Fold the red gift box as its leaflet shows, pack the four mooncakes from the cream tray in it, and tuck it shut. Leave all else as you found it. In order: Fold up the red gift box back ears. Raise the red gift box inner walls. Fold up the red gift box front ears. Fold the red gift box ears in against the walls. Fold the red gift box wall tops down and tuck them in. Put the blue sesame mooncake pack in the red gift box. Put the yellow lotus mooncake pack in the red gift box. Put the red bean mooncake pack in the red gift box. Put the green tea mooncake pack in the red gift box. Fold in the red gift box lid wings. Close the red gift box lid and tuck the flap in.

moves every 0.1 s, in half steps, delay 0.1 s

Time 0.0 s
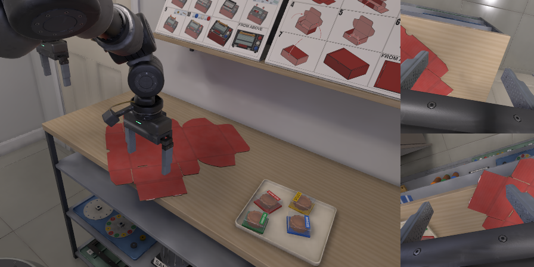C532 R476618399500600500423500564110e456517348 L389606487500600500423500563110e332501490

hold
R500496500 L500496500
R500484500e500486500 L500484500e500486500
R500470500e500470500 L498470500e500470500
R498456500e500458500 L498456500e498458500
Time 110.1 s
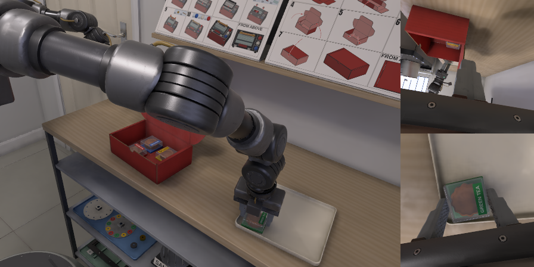C532 R546655394512596525590500457058e499548347 L439621511558564450566500575000e337569549

R488432489
R463424508500504500500
R436434537500506500500
R421450560500508500500
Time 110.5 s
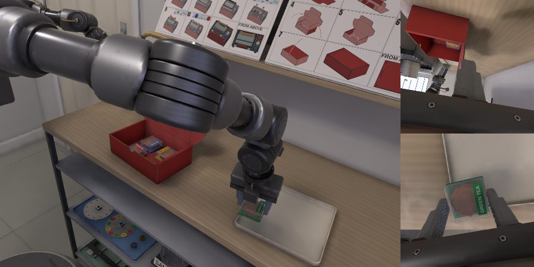C532 R541643394512596525590500455057e496543340 L439621511558564450566500575000e337569549

R415462575500510500500
R414470581500510502500
R411470582500510502500e518486539 Le500500500
R410472580502510500500e521484550
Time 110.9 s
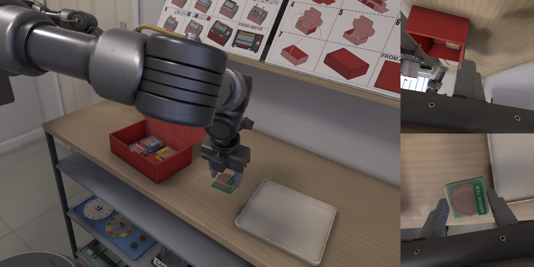C532 R523634410514596523586500449057e496541339 L439622511558564450566500575000e337569549

R409476576502510500500
R402486576500510502500
R403496572500510502500
R402502570500510500500
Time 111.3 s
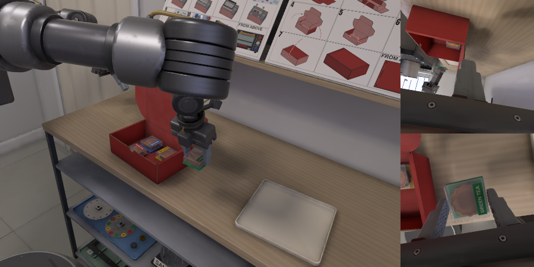C532 R503630426516596522582500443057e501538352 L439621511558564450566500575000e337569549

R400504567500510500500e518494625
R398506567500510502500e511496640
R403506566502510502500e500494644
R418506555500508502500e491502627
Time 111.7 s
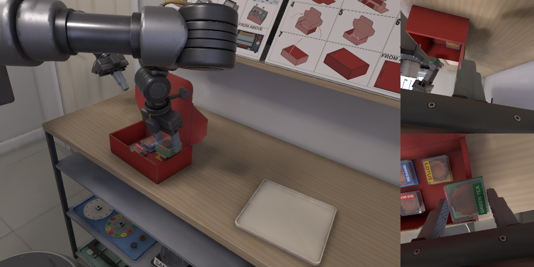C532 R482632440518596521578500437057e504537378 L439622511558564450566500575000e337569549

R437502543500506500500e485500603
R464502523
hold
hold
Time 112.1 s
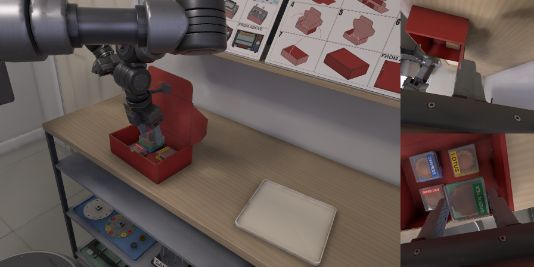C532 R471632447518596521576499435057e502537400 L439622511558564449566500575000e337569549

hold
hold
hold
R500532500
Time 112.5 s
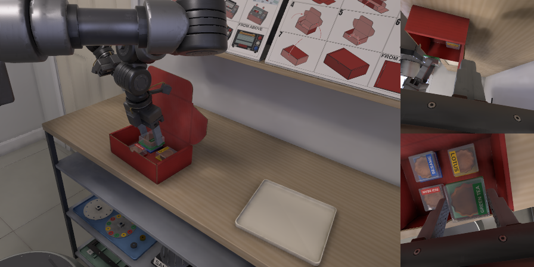C532 R471632447518596521576500435057e502538400 L439622511558564450566500575000e337569549

R500564500
R500584498
R500584498
R500570498e495550497
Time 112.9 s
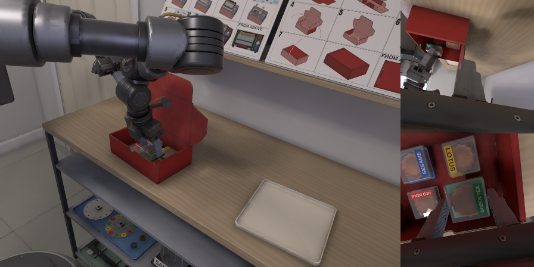C532 R471646447518596520576500435057e501547400 L439622511558564450566500575000e337569549

R498552500
R498528500
hold
hold
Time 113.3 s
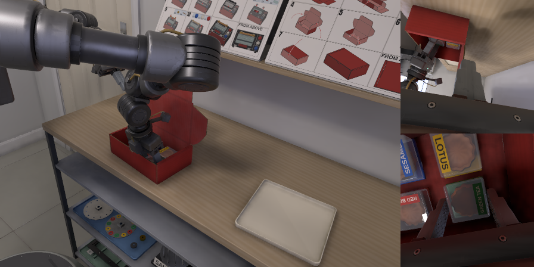C532 R471655447518596521576500435058e500555399 L439621511558564450566500575000e337569549

hold
R500500500500502500512
hold
hold
hold
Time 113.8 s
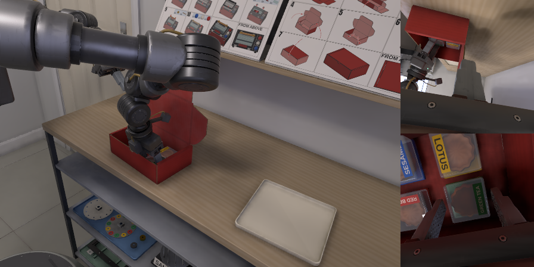C532 R471655447518596520575500434070e500555399 L439622511558564450566500575000e337569549

R500484500
R500456500
R500430500
R498412500
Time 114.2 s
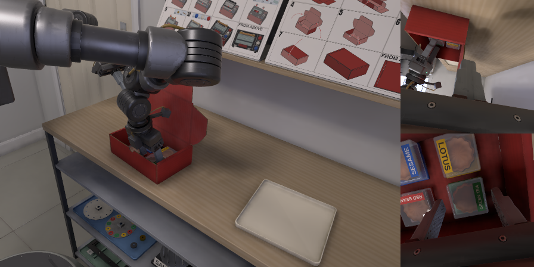C532 R471649447518596521575500434070e501553399 L439622511558564450566500575000e337569549

R508414492
R528432476e511444453
R545458465500508508500e513460417 Le500500500
R552478463499522522500
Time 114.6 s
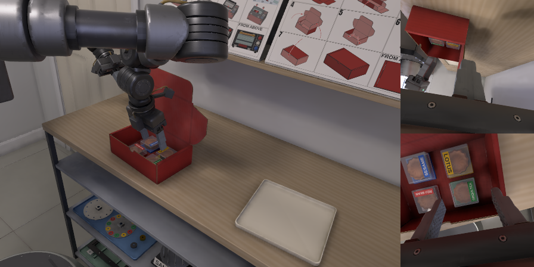C532 R475633444518596520575500434070e503540395 L439621511558564449566500575000e337568549

R552490463497534532500
R552486469498538534500
R550490468498538534500
R548490468498536534500
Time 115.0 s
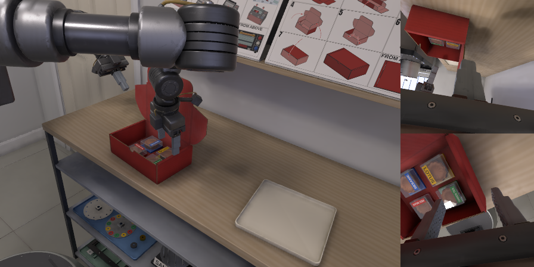C532 R486630437500599517555514418070e504537375 L439621511558564450566500575000e337569549

R551490467498538534500
R551490467498538534500
R550490468496538534500
R548490470496536534500
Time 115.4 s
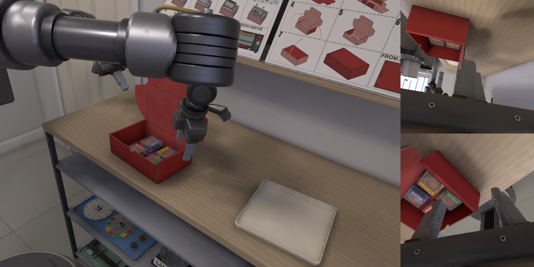C532 R497628430480596518525523406070e503537362 L439621511558564450566500575000e337569549

R546490478498536534500
R542490487498538534500
R537490498496538534460
R533490510496536534460
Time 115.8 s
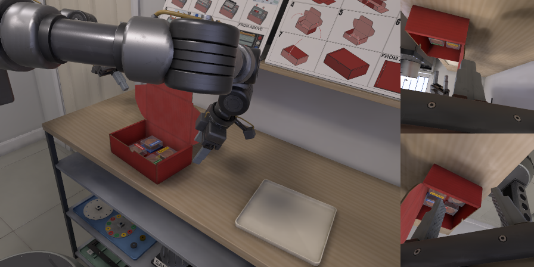C532 R506626426462589525493524403070e502539359 L439621511558564450566500575000e337569549

R530490523498536534460 L508500494
R525490534499538533460 L523500481
R521490544497538532465 L533500471
R517490551498538534500 L533498471
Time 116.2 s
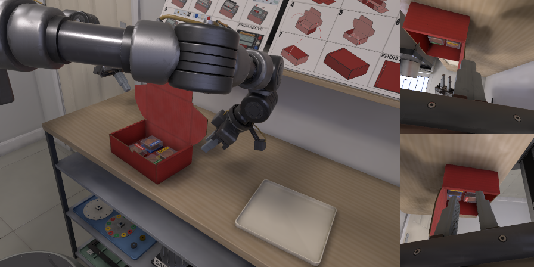C532 R512624431449579535462516409018e503542366 L442622509558564450566500575000e339569548

R516490557498538534500 L524498477
R514490556498536534500
R511492543499528524500
R505496522499514512500
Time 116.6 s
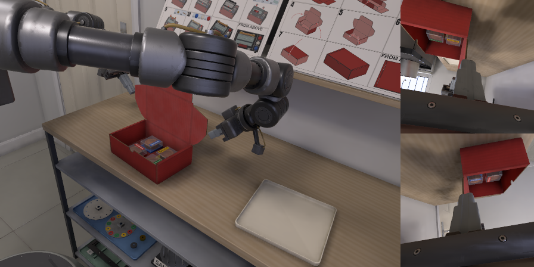C532 R515622443442566548437502422000e504547376 L446621505558564450566500575000e345570546

hold
L500500498
hold
hold
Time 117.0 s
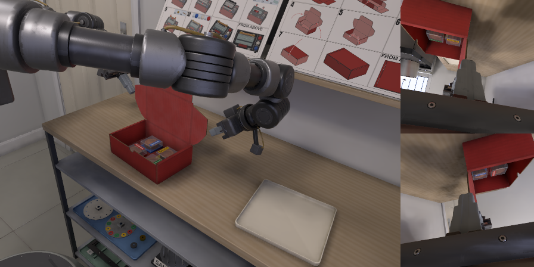C532 R516621444442564550434500425000e504549378 L446621505558564450566500575000e345570546

hold
L498498500
hold
L498498500
hold
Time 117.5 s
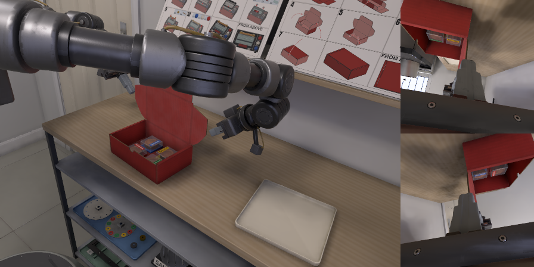C532 R516621444442564550434500425000e504549378 L446621505558564450566500575000e345570546

hold
R495500505 L503500497
R490500510 L508500494
R485498511 L510500490
R486498507 L509500488
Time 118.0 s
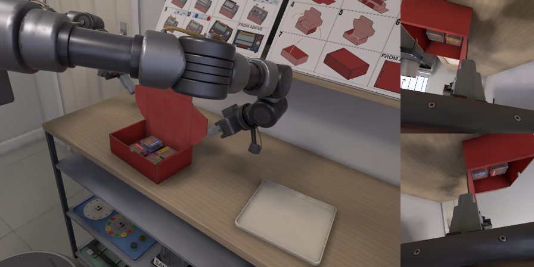C532 R514621445442564550434500425000e504549377 L447621504558564450566500575000e345570546

R485498503 L503500486
R485500494 L495500485
R483500494 L494498482
R481500494e498496471 L493498478
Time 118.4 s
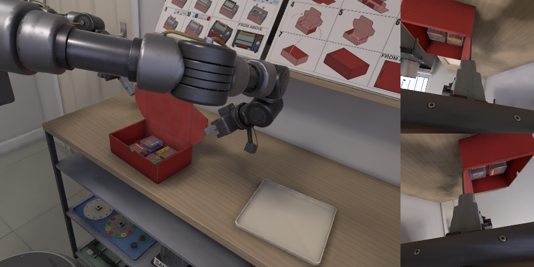C532 R512621445442564550434500425000e503550374 L447621501558565450566500575000e346570545

R478500491e497498469 L491498475
R474500488 L492498473
R472500487 L493500470
R470500489 L492500465
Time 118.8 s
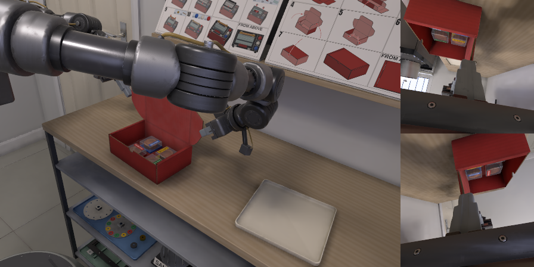C532 R508621442443565550434500425000e503550367 L445621498558565450566500575000e344571545

R463500491 L495500460
R460500495 L499500459
R457500500 L506500456
R455502506 L512500456
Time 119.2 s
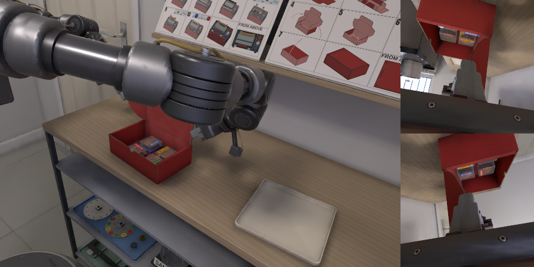C532 R501621440442565550434500425000e502551360 L443621490558565450566500575000e344574544

R456502514 L520502457e528504486
R465502517 L523502464
R499502506 L504502499
R537500490 L484502535
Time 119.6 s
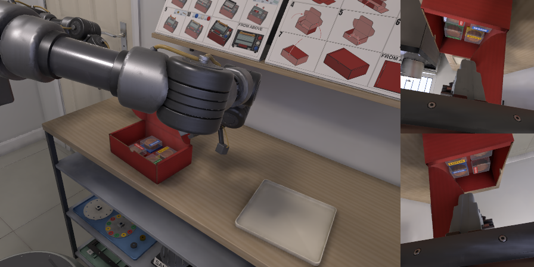C532 R493621442442564550434500424000e501552356 L447621482558564450566500575000e350575542

R560500489 L477500563
R565500494 L485500566
R546500498 L492500545
hold
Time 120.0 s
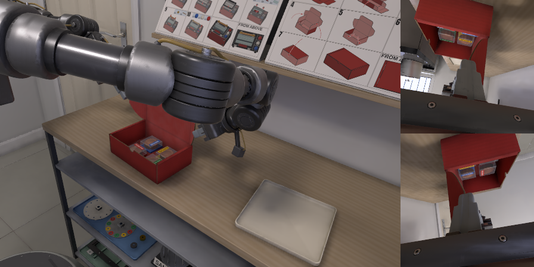C532 R505621440442564550434500425000e502551361 L443621494558564450566500575000e344573545

hold
L500498498
hold
hold
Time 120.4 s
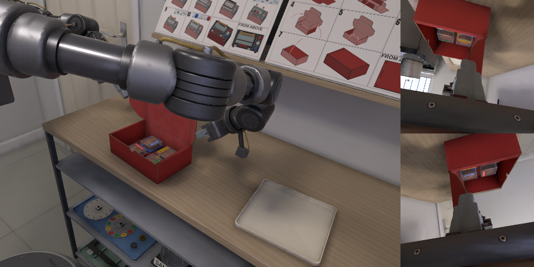C532 R506621440442564550434500425000e502551363 L443621495558564450566500575000e343573545

R528500531500500500540 L525502533500500500540
R551500557500500500540 L550500561500498500540
R540500567500500500540 L558500552500498500540
R515502553498500500540 L546502523500500500540
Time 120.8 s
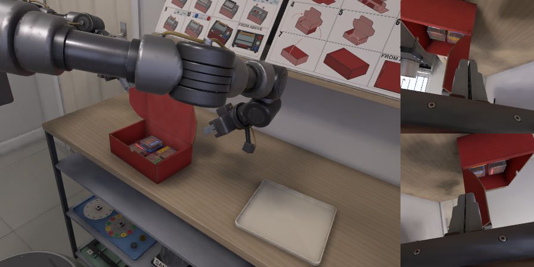C532 R512621447442564550434500425007e503551373 L450621502558564450565500576009e347571545

R484500523500500500537 L524500485500500500536
R462496497 L503496462
R453496491 L497498450
R454496502 L507498452e512506491
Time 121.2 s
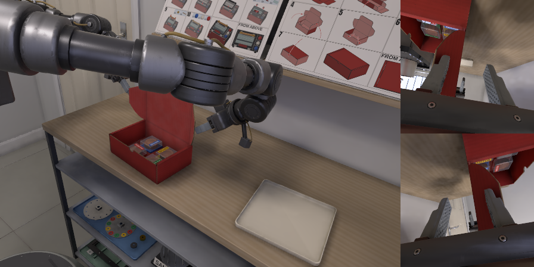C532 R508621451442564550434500425052e503552377 L454621499558564450566500576052e352570542

R460500513 L517500461e521500488
R464500521500500500500e497506485 L524500468
R470500522e501500496 L526502475
R473500527 L530500478
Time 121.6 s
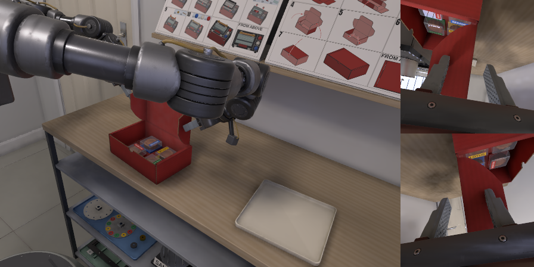C532 R500621454442564550434500424052e503554371 L457621491558564450566500575052e356571540

R481500530 L532500485
R486500534500500500460 L533498491500500500460
R487500528500500500460 L528500492500500500460
R487500520500500500460 L521500490500500500460
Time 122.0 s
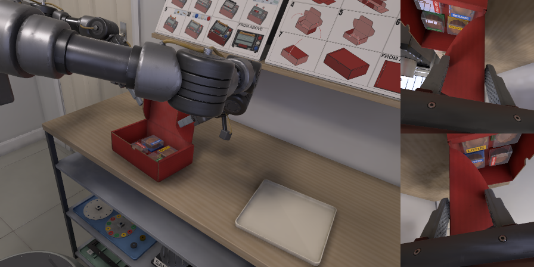C532 R496621460442564550435500424050e503554373 L464621488557564449566500575052e363570536

R490500508500502500465 L510500492500498500460
L502498498500498498473
L498500500
R500500500500500500540 L498500500500500500540
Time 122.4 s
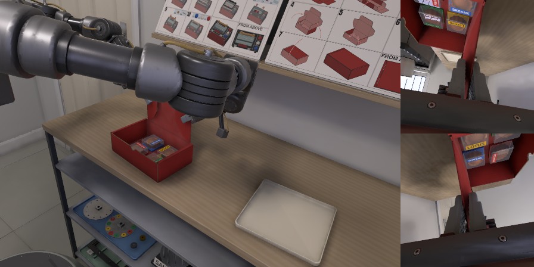C532 R495621462442564550434500425007e503555374 L466621487558564450566500575008e365570534

R500500500500500500540 L500500500500500500540
R500500500500500500540 L500500500500500500540
R500500500500500500531 L500500500500500500529
R500500500
